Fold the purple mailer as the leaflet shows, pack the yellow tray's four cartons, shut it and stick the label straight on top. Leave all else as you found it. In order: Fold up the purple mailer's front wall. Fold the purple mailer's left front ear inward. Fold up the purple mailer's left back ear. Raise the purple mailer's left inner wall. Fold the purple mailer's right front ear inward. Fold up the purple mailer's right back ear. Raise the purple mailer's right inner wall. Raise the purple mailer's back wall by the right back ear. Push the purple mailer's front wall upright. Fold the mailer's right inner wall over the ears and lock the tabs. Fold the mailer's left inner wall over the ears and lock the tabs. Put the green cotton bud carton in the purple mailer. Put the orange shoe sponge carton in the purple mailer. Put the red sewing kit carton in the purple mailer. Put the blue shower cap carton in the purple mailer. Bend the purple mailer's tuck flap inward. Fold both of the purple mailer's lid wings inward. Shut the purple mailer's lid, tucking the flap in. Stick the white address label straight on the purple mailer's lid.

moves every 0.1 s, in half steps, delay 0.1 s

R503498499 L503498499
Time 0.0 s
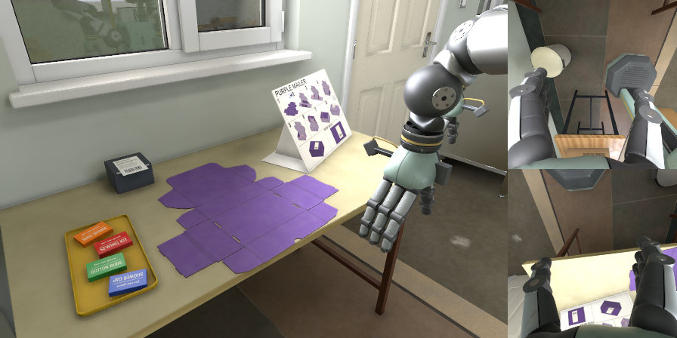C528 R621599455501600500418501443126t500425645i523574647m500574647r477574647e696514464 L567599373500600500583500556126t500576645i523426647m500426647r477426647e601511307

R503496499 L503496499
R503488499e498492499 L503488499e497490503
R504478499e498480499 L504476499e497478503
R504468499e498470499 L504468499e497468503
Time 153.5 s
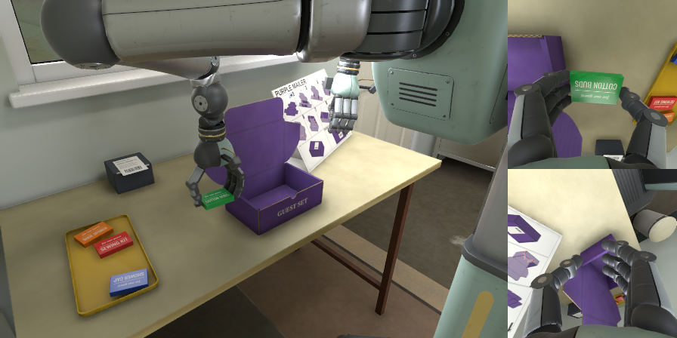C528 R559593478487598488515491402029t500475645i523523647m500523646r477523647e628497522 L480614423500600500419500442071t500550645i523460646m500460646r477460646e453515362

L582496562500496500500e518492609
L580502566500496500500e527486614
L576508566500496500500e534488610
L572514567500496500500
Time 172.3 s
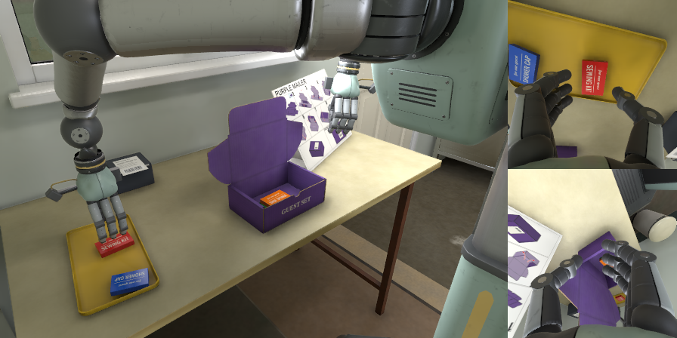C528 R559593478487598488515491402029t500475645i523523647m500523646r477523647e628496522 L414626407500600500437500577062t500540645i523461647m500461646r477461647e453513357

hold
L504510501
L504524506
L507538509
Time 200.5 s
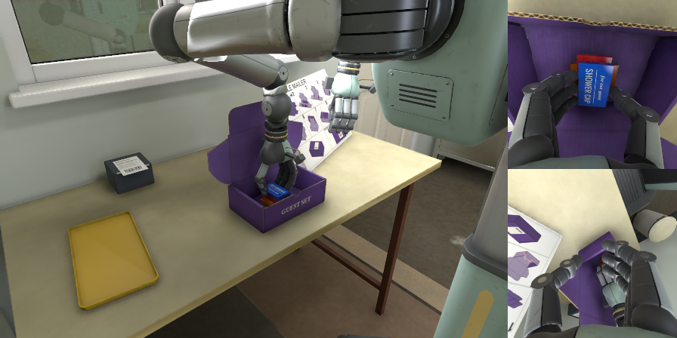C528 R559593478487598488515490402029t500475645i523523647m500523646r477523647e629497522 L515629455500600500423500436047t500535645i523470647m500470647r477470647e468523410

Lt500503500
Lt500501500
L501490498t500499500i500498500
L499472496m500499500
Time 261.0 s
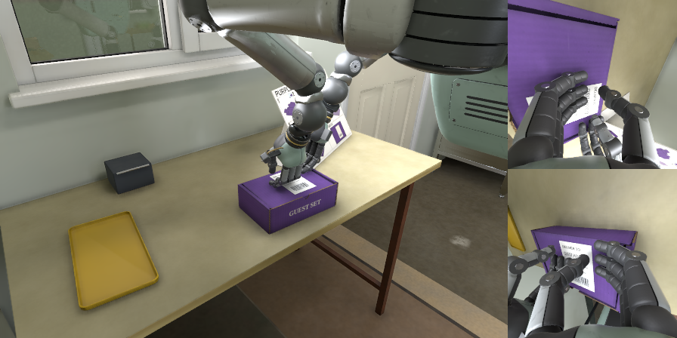C528 R531620469457587476570548553007t500486645i523512646m500511646r477510646e622511496 L517620454472587540450451571015t500518645i523484647m500485647r477486647e486509397

L529510455m500491502
Rr500513505 L527510455r500489503
Ri500502501r500514505 L527510456
Rm500506503 L526510458i500495501m500491502
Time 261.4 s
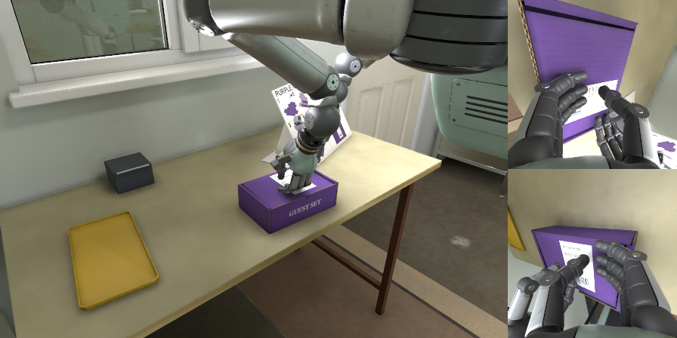C528 R531620469457587476570548553007t500486645i523512646m500512646r477511646e622511496 L522620446472587540450451571016t500518645i523484647m500485646r477485646e487510398

R501514498i500502501 L521510465r500489503
L514510473
Rr500514505 L508510484i500495501m500491503
Lm500490503r500488503
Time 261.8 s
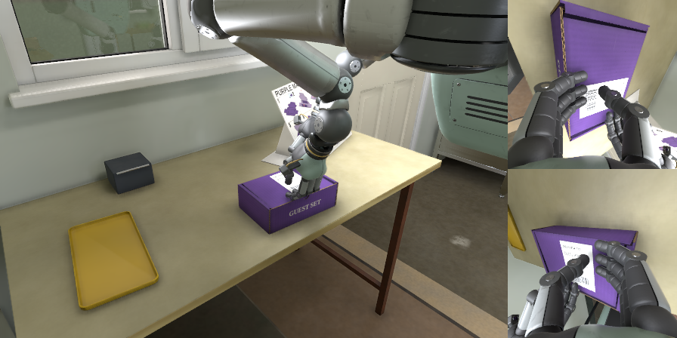C528 R531619469457587476570548553007t500486645i523512647m500512647r477511646e622511496 L527620440472587540450451571016t500518645i523484647m500485646r477485646e488512400

Rr500515505
Rr500515504
Lr500487504
R501510496r500516504 L502504494e503500503
R501506496m500506502 L502500494m500489503e505494504
R501498498 L500494494i500496502
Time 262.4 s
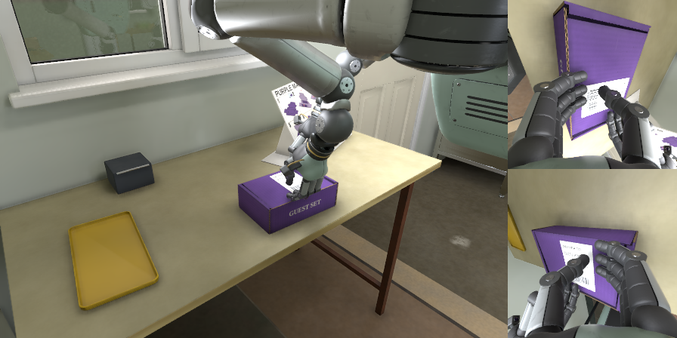C528 R531619469457587476570548553008t500486645i523513647m500512647r477511647e622511496 L527620439472587540449451571017t500518645i523483647m500484647r477484647e488511400

R503490499i500499500 L502488494
R508484501 L502486507i500502500m500495501
R516484504m500498499r500509502 L501486522i500504498m500502499r500495500
R524488509m500496499r500504501 L498488540i500504498m500507498r500502499
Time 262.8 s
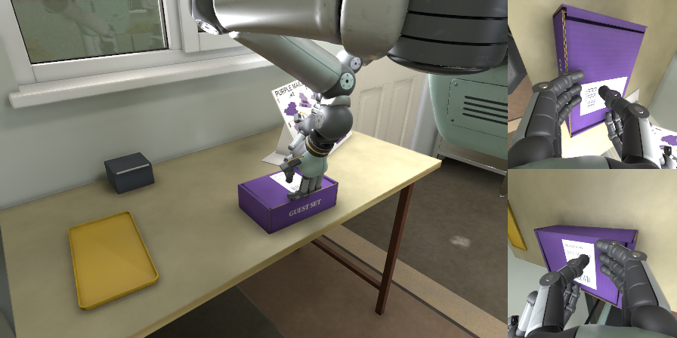C528 R531617469458587476570548552013t500486645i523513647m500517648r477521649e624510496 L527618440472588539450452572025t500518645i523479648m500475649r477475650e489509400

R531496514m500495499r500491498 L495492554i500503499m500508498r500509497
R527504512m500497499r500488497 L490496558r500510498
R521510508r500489497e519514505 L485500558500502500500r500507498
R510516502500502500500r500494498e510526502 L483502560
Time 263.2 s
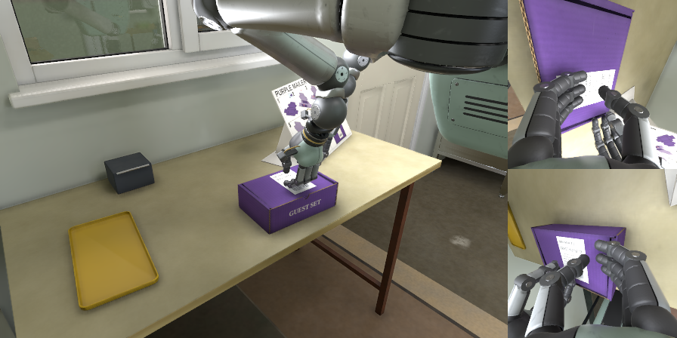C528 R537616472457587477570548553008t500487645i523512647m500513647r477518649e629508498 L525617451472588539450452572018t500518645i523483647m500482647r477480648e490508401

R504520499e504528501 L481504557
R501516498e496520501 L482506549r500501500
R501512496e494514500 L484508537
R499510496i500501500 L490510522
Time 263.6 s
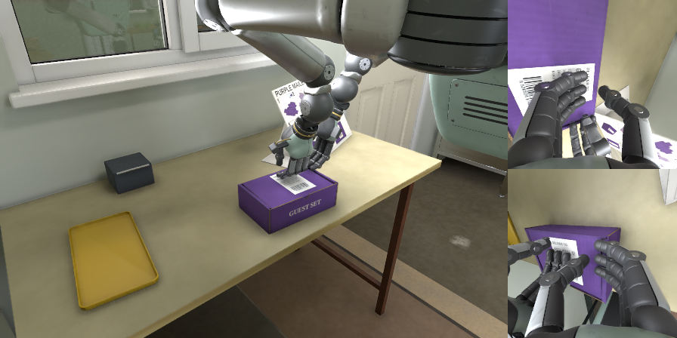C528 R538619473457587477570549552006t500486645i523511647m500510646r477509645e632513498 L521618464472588539450452572017t500518645i523484647m500483647r477483647e491509402

R499510496m500503501r500505502 L495514507
Rr500506503 L498512499
Ri500502500m500505502r500507503 L499510497
Ri500503501r500508504
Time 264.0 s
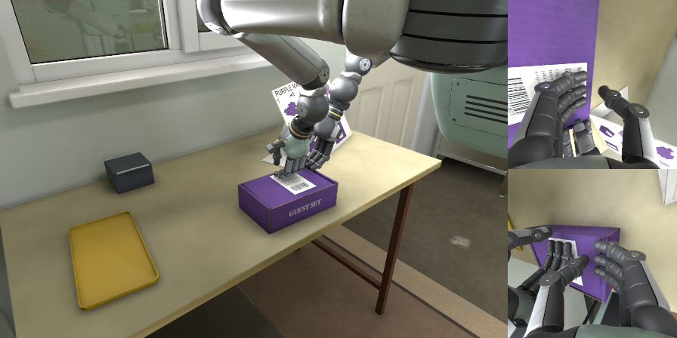C528 R538620473457587477570548552005t500486645i523511646m500509645r477508645e632513498 L520620467473588540450452572015t500518645i523485646m500485646r477486646e491510403

Rm500505503r500509504 Li500498501r500497501
Rm500506503r500510504 Lm500497501r500496501
Rm500506502r500510504 Li500497501m500496501r500495501
Rr500511504 Li500496501m500496502r500495502
Rm500507502 L501506496m500495502r500494502
Rr500512504 L503508491
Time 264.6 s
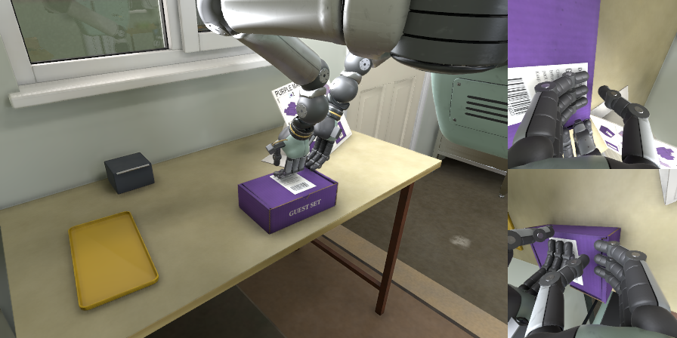C528 R538619472457587477570549552006t500486645i523512647m500510646r477509646e631513498 L520620467473588540450452572015t500518645i523486646m500486646r477486645e491511403

Rm500507502r500513504 L511508483i500496502m500495502r500493503
Ri500502500r500513504 L517508472500502500500i500495502m500494502e501502504
Rm500507502r500514504 L522508463r500492503e503500503
Rm500507502 L526508458i500494502m500493503r500491503
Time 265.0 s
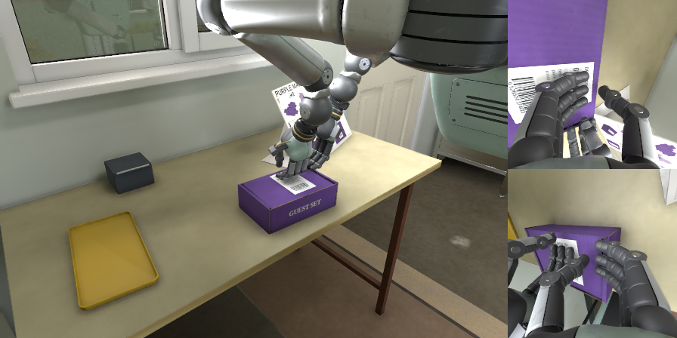C528 R538619472457587477570549552007t500486645i523512647m500511646r477510646e631513498 L522620464472587541451451572014t500518645i523486646m500486646r477487646e492510403

Rm500507502r500514504 L526510458m500492503r500491503
Ri500500501r500514504 L526510458i500494503r500490503
L527510456i500493502
Ri500499500r500515504 L527510456m500491502r500489503
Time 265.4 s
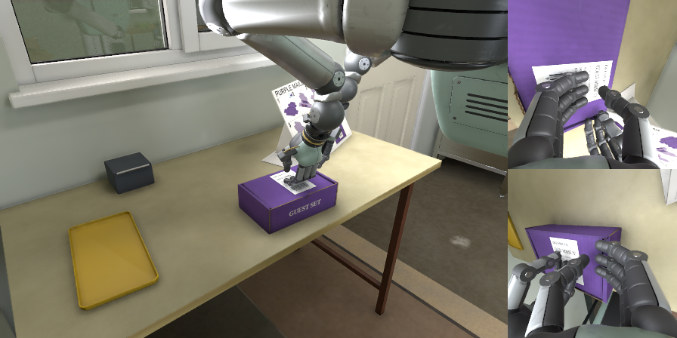C528 R538619472457587477570549552007t500486645i523513647m500512646r477510646e631513498 L527620456473587541451451572015t500518645i523486646m500486646r477486646e492511404

L526510458i500492502
Rm500507503 L525510460m500490502r500489503
Rr500516505 L521510467m500490503r500488503
L515510476i500492502
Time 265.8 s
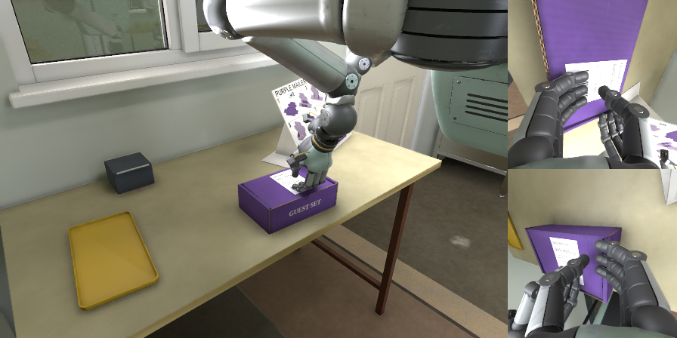C528 R538619472457587477570549552008t500486645i523512647m500512646r477511646e631513498 L532620449473587541451451572016t500518645i523485646m500485646r477486646e494512405

Rr500516505 L508510484r500488503
Rm500507502 Lm500490503r500488503
Rr500516505 Li500492502r500487503
Rr500517505
hold
R503508499 L501504492i500491503m500489503
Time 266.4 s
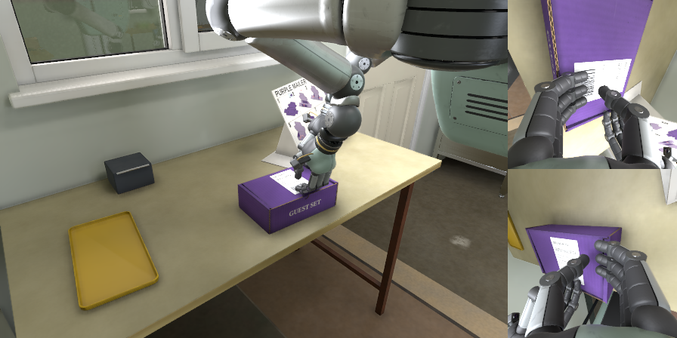C528 R538619472457587477570549552008t500486645i523512647m500512647r477511646e631513498 L533620447473587541451451572016t500518645i523485646m500485646r477485646e495513406

R504502499m500506502 L501498492r500486503
R503492499 L500488494
R506480500t500499500i500501500m500505501r500517503 L499480491t500502500i500492501m500490502r500488502e498482499
R513472498t500497500i500503500m500503500r500516502 L490474488i500498499m500495500e490476492
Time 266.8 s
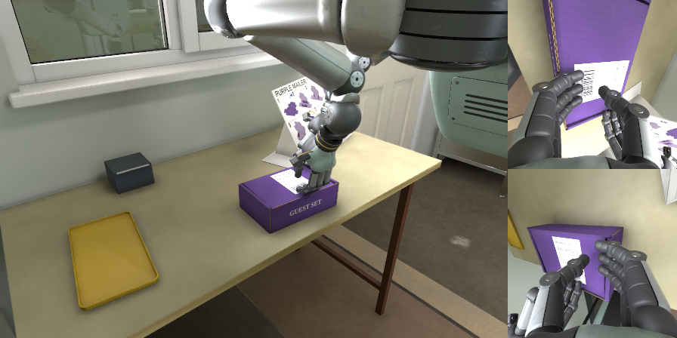C528 R538617472457587477571548552013t500486645i523512647m500517648r477519649e632512498 L533618447473588540451452572024t500518645i523477649m500476649r477475649e494512406

R522470497t500499500i500501500m500497499r500507500 L476472478t500502500i500503498m500503498r500503499e476474478
R532472499t500496500i500504500m500499498r500495497 L454476464t500504500i500503498r500507498
R543478499t500498500i500502500m500497499r500488497 L435482451
R548480498t500495500i500505500m500502499r500492497 L426484445t500505500i500498499m500500499r500502498
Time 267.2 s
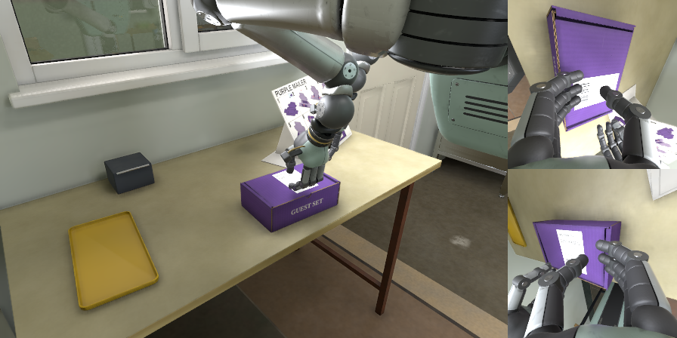C528 R544612473457587477570548552015t500484645i523515647m500517647r477525649e638508499 L526613441473587540451452572027t500521645i523478647m500477647r477476648e489506400

R549480499t500498500i500501500m500501500r500494499 L422486444t500502500i500499500m500500499r500501499
R549480499t500495500i500504500m500504500r500500499 L426486445t500505500i500496500m500497500r500497500e428508376
R549480499t500499500i500501500m500501500r500499500 L426486445t500502500i500498500m500498500r500498500e434518359
R549482499t500496500i500504500m500504500r500503500 L427486448t500505500i500495500m500495500r500495500e448526351
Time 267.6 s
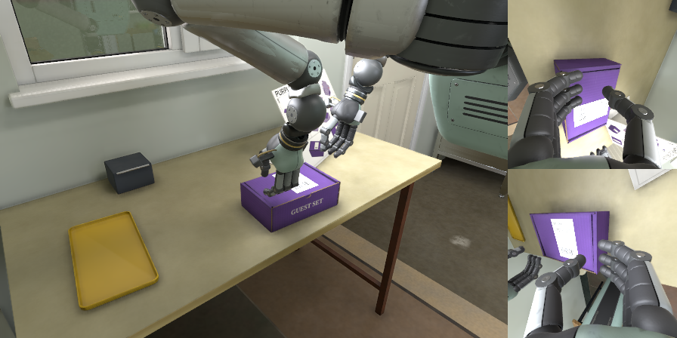C528 R555607473457587477570549552021t500480645i523518647m500519647r477519647e650505499 L509610429473587540451451572032t500525645i523476647m500476647r477476647e474504377

R547482500t500493500i500507500m500506500r500506500e553508494 L432486452500500500500e465518362
R536486500i500507500m500507500r500507500e543512494 L448490462
R525492501e523504496 L467494475
R512496502e507500498 L485496488
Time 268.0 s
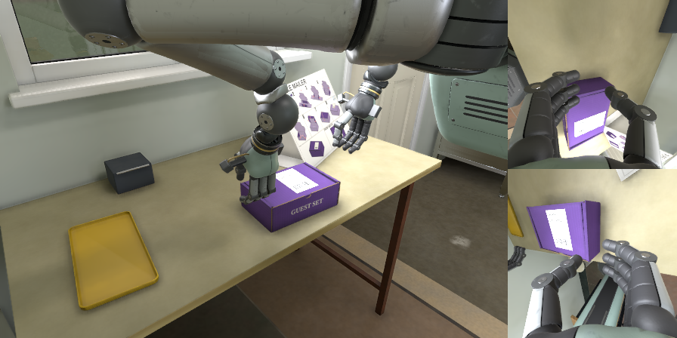C528 R563604473457587477570549552032t500474645i523525647m500524647r477524647e661505498 L495607420473587540451451572039t500529645i523472647m500472647r477472647e465508349

hold
hold
hold
hold
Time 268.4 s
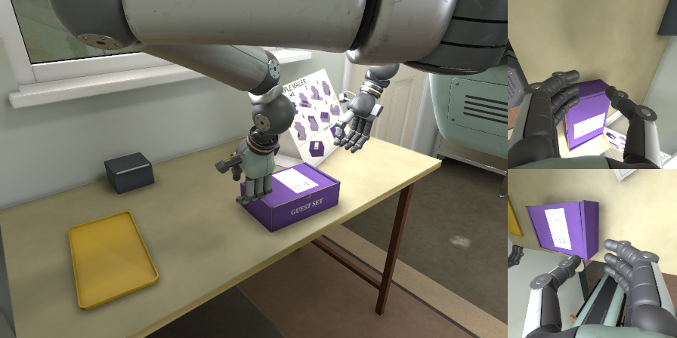C528 R564604474457587477570548552035t500473645i523526647m500526647r477526647e663505497 L494607419473587540451451572040t500529645i523472647m500472647r477472647e465508344

hold
hold
hold
hold
